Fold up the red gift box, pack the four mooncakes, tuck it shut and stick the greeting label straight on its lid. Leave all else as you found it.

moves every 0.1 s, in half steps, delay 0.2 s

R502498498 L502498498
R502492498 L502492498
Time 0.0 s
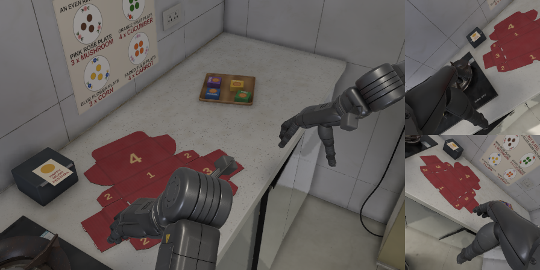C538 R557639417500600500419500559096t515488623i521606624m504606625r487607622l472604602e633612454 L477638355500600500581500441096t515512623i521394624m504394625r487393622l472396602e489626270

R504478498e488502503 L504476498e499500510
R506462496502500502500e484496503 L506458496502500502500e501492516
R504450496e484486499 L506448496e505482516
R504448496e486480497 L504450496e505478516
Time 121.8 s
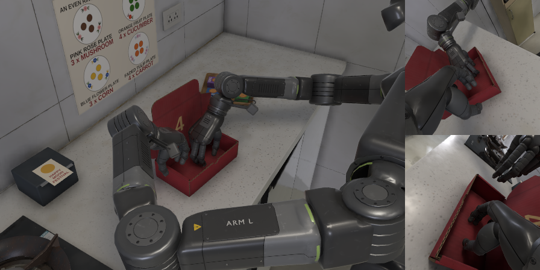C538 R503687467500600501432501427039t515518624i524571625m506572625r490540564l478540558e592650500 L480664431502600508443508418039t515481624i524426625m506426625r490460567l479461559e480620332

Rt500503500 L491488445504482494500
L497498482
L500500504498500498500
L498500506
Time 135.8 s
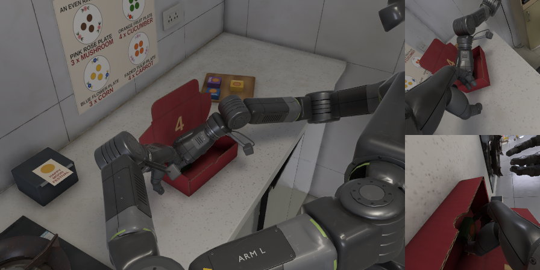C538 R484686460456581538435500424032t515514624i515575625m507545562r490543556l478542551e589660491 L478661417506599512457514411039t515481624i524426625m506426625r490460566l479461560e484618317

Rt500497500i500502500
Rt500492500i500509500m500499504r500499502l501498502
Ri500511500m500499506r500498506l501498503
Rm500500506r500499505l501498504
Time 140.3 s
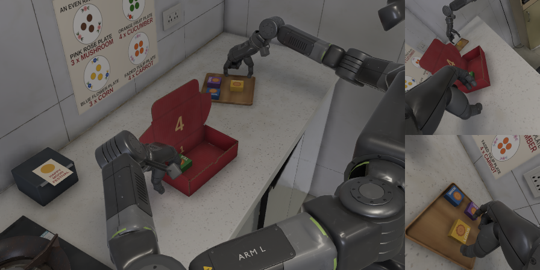C538 R533675569503598517401500515046t515505624i515588625m507544575r490540566l478539560e617638513 L478661417506599512457514411039t515481624i524426625m506426625r490460566l479461560e484618317

R500514498t500506500i500494500
R500530498t500506500i500494500
R500536498t500505500i500494500
R500534498t500504500i500495500
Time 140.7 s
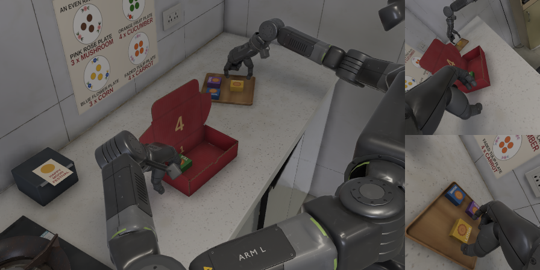C538 R533679569503598517401500515038t515510624i515582625m507544575r490540566l478539560e616640512 L478661417506599512457514411039t515481624i524426625m506426625r490460566l479461560e484618317

R502526498t500504500i500495500
R502516498t500504500i500495500
R500506498t500504500i500495500
Rt501500500i500499500
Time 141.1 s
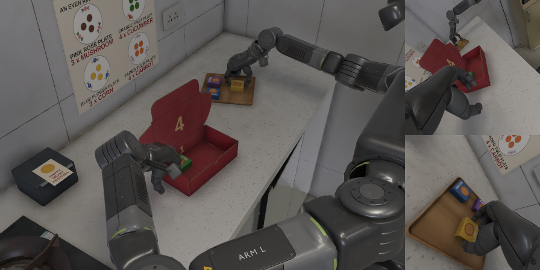C538 R533685569503598517401500515031t514514624i515577625m507544575r490540566l478539560e616642511 L478661417506599512457514411039t515481624i524426625m506426625r490460566l479461560e484618317

Rt501505500i501496500m500500499r500500499l500500499
R502500498t501510499i501492499m500500497r500500497l501500497
Rt501512499i501489498
Rm500500497r500500497l501501497
Rt501512499i501488498m500500497r500500497l501501497
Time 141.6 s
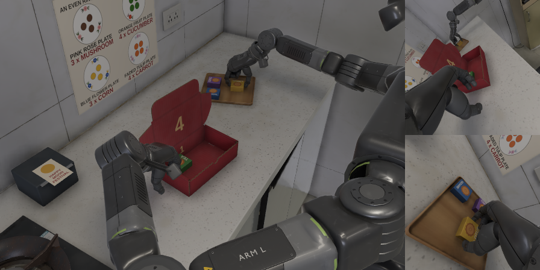C538 R533685569503598517401500515029t515515624i515575625m507544573r490540565l479539559e616642511 L478661417506599512457514411039t515481624i524426625m506426625r490460566l479461560e484618317

Rm500500497r500500497
Rm500500497r500500497l500500498
hold
Rm500500497r500501497l500500498
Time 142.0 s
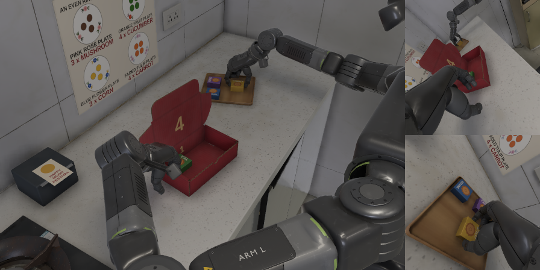C538 R533685569503598517401500515028t515516624i515575625m507544568r491540560l479540554e616642511 L478661417506599512457514411039t515481624i524426625m506426625r490460566l479461560e484618317

R500492498
R500480498m500500497l500501498
R502450500500496500500
R502414500500490500500m500501498r499501499
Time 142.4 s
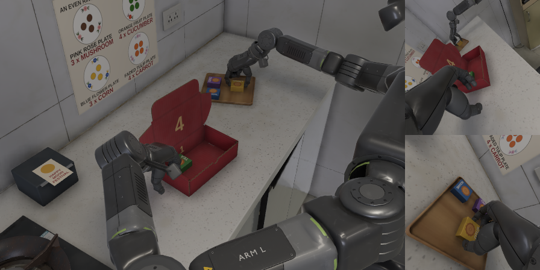C538 R533684569503598517401500515028t515516624i515575625m507544565r491541557l479540552e616642511 L478661417506599512457514411039t515481624i524426625m506426625r490460566l479461560e484618317

R501396486500482502500e503456514
R502402460500474500500m500501499r499502499l500501499
R504428432500470500500
R504460406500470500500
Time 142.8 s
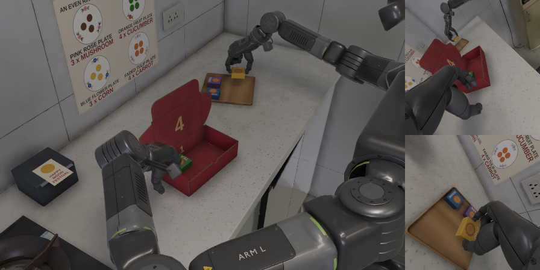C538 R533666566501598518400500503029t515516624i515575625m507545563r490542556l478541551e617634514 L478661417506599512457514411039t515481624i524426625m506426625r490460566l479461560e484618317

R502484390500470500500
R503492384498470500500
R503494384498470500500
R503494382498470500500
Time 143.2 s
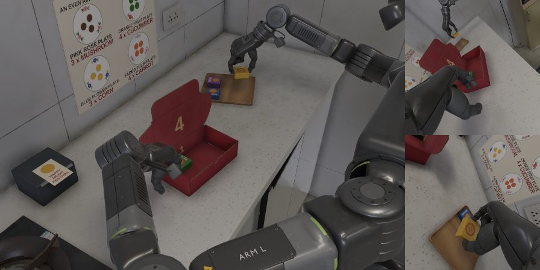C538 R533661548497598518401500484029t515516624i515575625m507545563r490543556l478542551e623635514 L478661417506599512457514411039t515481624i524426625m506426625r490460566l479461560e484618317

R503494384498472500500
R503494382498470500500
R499496386498470500500
R491496385498468500500
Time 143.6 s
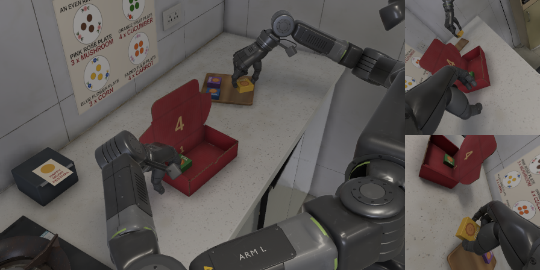C538 R534659521493598517408500461029t515516624i515575625m507545563r490543556l478542551e629638513 L478661417506599512457514411039t515481624i524426625m506426625r490460566l479461560e484618317

R479500387498466500500
R466504392500464500500e448514495
R456508397500464500500
R446510403500466500500
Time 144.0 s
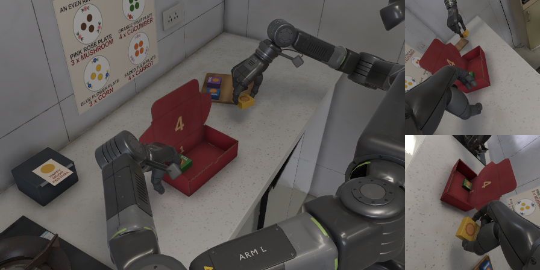C538 R531660500490598515418500443029t515516624i515575625m507545563r490543556l478542551e626641512 L478661417506599512457514411039t515481624i524426625m506426625r490460566l479461560e484618317

R437510406498474500500
R433506410498482500500
R429504412500490500500
R427504416
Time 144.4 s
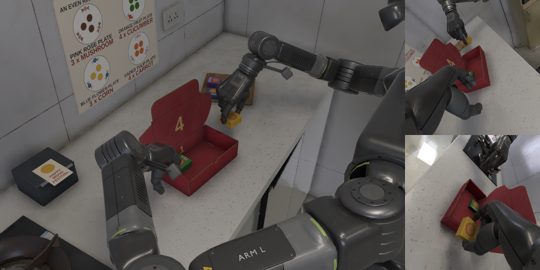C538 R517662478488599512433500426029t515516624i515575625m507545563r490543556l478542551e605645508 L478661417506599512457514411039t515481624i524426625m506426625r490460566l479461560e484618317

R427502418
R427504418500500502500
R436512428
R451528443
